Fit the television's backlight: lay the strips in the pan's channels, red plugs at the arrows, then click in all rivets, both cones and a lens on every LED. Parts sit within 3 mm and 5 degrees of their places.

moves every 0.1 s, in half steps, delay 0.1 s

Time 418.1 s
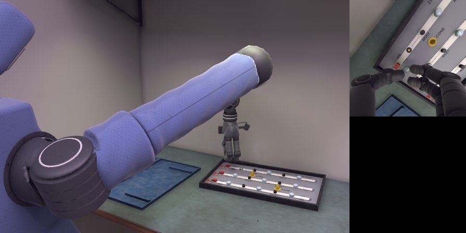C515 R558648606500600500507500400008t500482659i515513661m485510659e552534499

R534530505501506498500
R512526501
R500514500
R496506499
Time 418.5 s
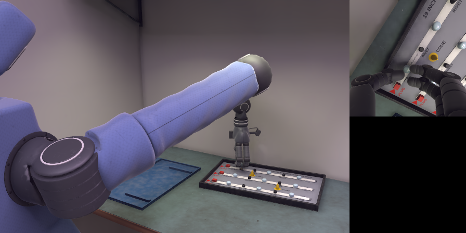C515 R568654608500600500499500400008t500482659i515513661m485510659e552539501

R496500499500500500500
hold
hold
hold
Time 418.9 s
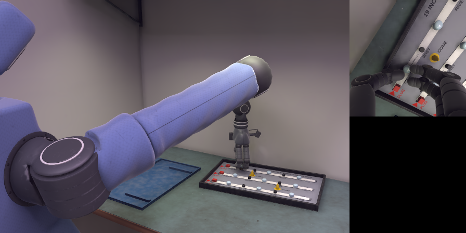C515 R568656608500600500499500400008t500482659i515513661m485510659e552540501

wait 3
R493498496
R490500493
R491502493
R495502496
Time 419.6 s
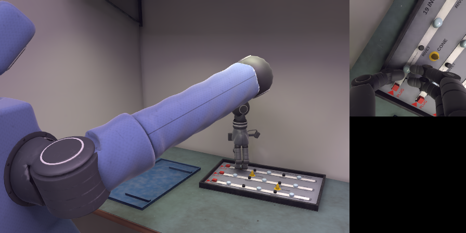C515 R566656607500600500499500400008t500482659i515513661m485510659e552540501

R497502497
hold
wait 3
Rt500502499
Rt500501500i500499500
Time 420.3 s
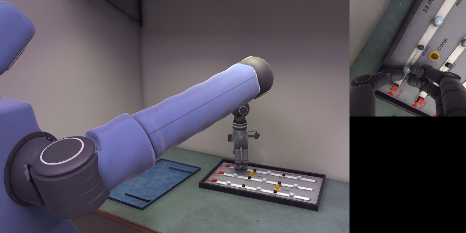C515 R566657607500600500499500400008t500482659i515513661m485510659e553541500

Rt500499500i500501500m500501500
Rt500498500i500503500m500503500
Rt500496500i500504500m500504500
Ri500506500m500507500
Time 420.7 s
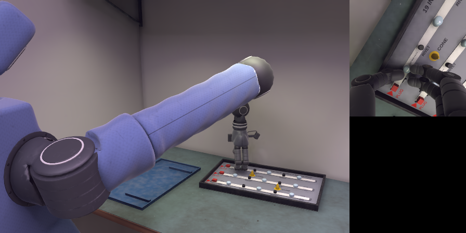C515 R566657607500600500499500400009t500481659i515514661m485511659e553541500

Rt500499500i500504500m500506501
Rm500505501
R496494499
R498488499t500501499
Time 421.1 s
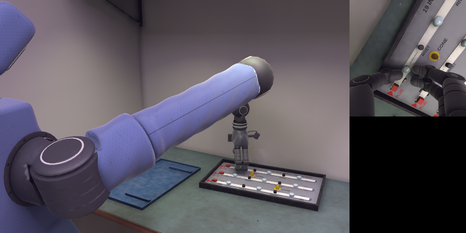C515 R566657607500600500499500400017t500478659i515519661m485517660e553541500

R499480496
R506484487t500501500
R512494480
R510512486e502508501
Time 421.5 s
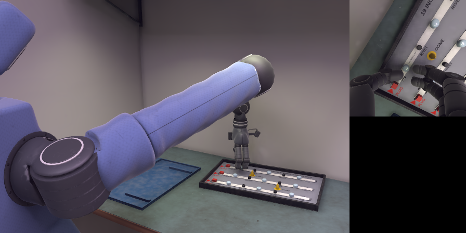C515 R567655606500600500499500400017t500479658i515519661m485518660e553539499

R503524497
R498526501
R496530499
R497528497t500497504
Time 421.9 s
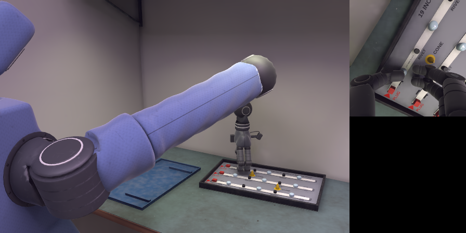C515 R569657605500600501499501400014t500482655i515519661m485518660e554540498

Rt500495506
R498524493t500494508
Rt500493509
R498520493t500492510
R498512493t500491511
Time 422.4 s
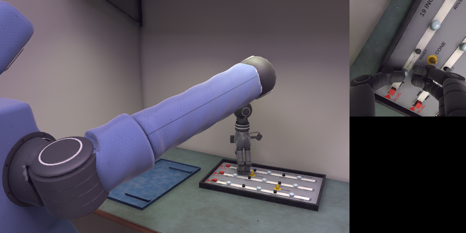C515 R569658605500600501499501400013t500483652i515519661m485518660e554541498

R498496493t500490512
R497468495t500490512
R497436497t500490510
R497406495t500497502
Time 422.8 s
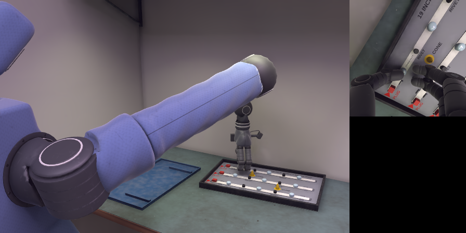C515 R569655604500600501499501400019t500477662i515519661m485518660e554539498

R497396489t500504495
R498408477t500506493
R503430466t500505495
R508460455
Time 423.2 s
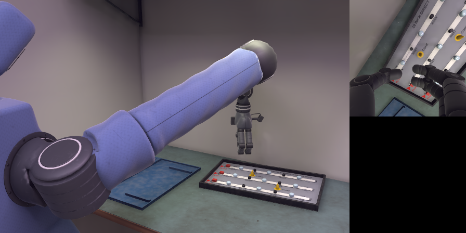C515 R569635602500600500499500400019t500477661i515519661m485518660e553528493

R508484448
R506496456e519496468
R502496469
R498496485
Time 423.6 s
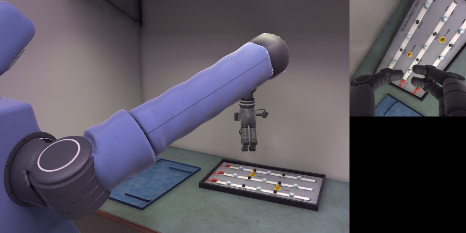C515 R571630593500600500499500400017t500479659i515519661m485519660e558524484

R497498495
hold
hold
hold
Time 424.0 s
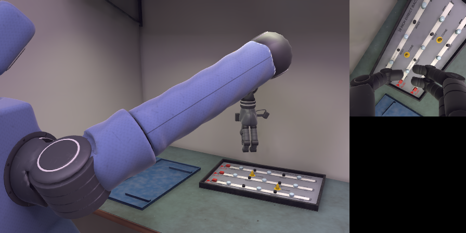C515 R571630590500600500499500400017t500479659i515519661m485518660e559524482

hold
hold
R492496490t500492499i500508499m500509500
R487494478t500484501i500517502m500517502
R481490464t500482508i500524514m500525515
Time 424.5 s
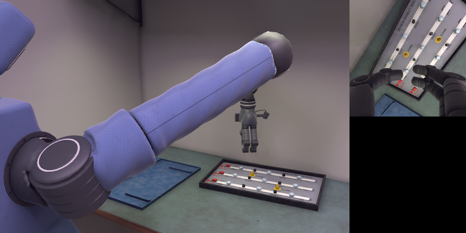C515 R570630589500600500499500400024t500476659i515522660m485522660e559524481

R477488454t500473518i500522516m500522516
R474490451t500474515i500525513m500526513e511482460
R474492451t500480509i500519506m500519506e504472462
R472488453m500513502e508480463
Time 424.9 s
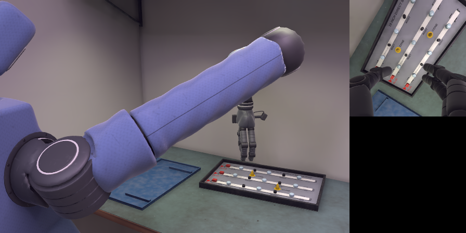C515 R566629579500600500499500400083t500446675i515551677m485552677e562521472

R474488453i500506501e515494463
R478492452t500498499e515498463
R479492457t500498500
R482492468
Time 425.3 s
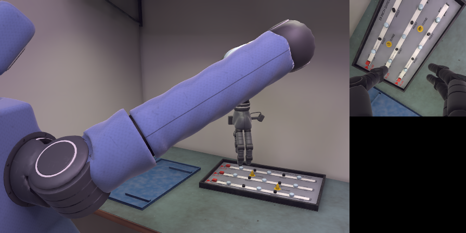C515 R561627570500600500499500400098t500439676i515560678m485560678e565517462

R486494482
R494496492
hold
hold
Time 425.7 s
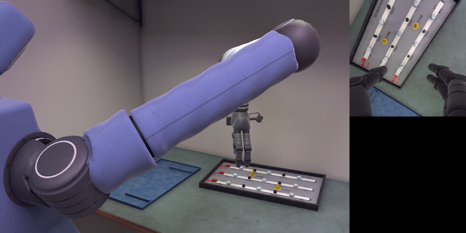C515 R559626566500600500499500400101t500437676i515561678m485560678e566517458

hold
hold
hold
hold
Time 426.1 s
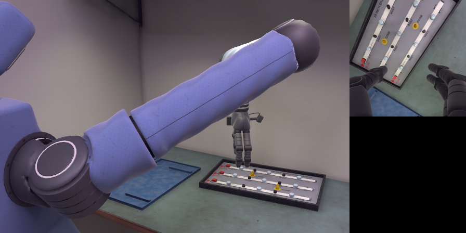C515 R559626566500600500499500400101t500437676i515561678m485560678e566517458

hold
hold
hold
hold
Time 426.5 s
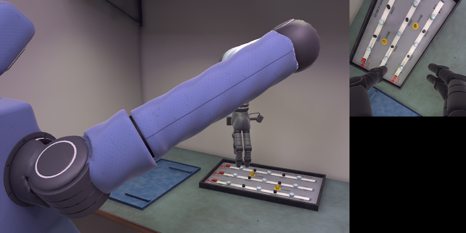C515 R559626566500600500499500400101t500437676i515561678m485560678e566517458

done
